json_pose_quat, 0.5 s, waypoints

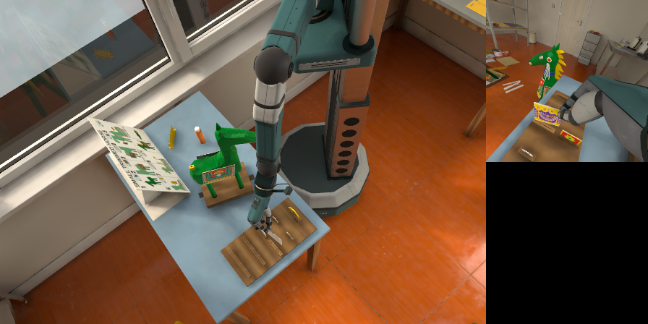R 260 585 864, -25 35 -90, 77 63 3, 0, tips 15 40 124, 17 51 125, 7 44 67. Base. Camera 167 980 2108, 12 -47 -88, -99 1 -14
{"arm": {"position": [0.260, 0.585, 0.864], "rotation": [0.194, -0.415, -0.882, -0.109], "gripper": 0.000, "thumb": [0.015, 0.040, 0.124], "index": [0.017, 0.051, 0.125], "middle": [0.007, 0.044, 0.067]}, "base": [0.000, 0.000, 0.000]}

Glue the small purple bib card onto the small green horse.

{"arm": {"position": [0.248, 0.492, 0.870], "rotation": [0.007, -0.218, -0.973, -0.074], "thumb": [0.016, 0.050, 0.120], "index": [0.018, 0.041, 0.122], "middle": [0.007, 0.045, 0.062]}}
